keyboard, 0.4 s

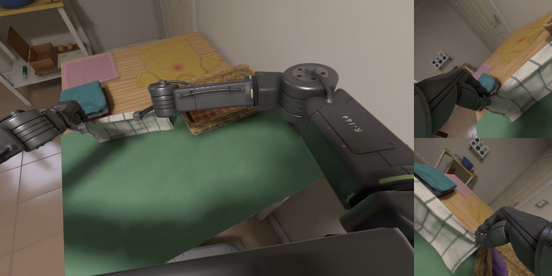R -161 444 448, -12 95 28, -37 -30 88, 0, tips 12 32 105, 20 40 105, 3 41 106, -11 38 103, -23 40 92. L -381 443 377, -7 95 30, 21 31 -93, 0, tips 12 -31 105, 18 -42 105, 3 -42 106, -11 -38 102, -23 -40 92. Base. Head -8 55. Camera 1373, 0 82 57, 100 0 0

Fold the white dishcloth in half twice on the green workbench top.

R> d16 f27 s49 i4 j2 L> d16 f28 s49 i5 j1
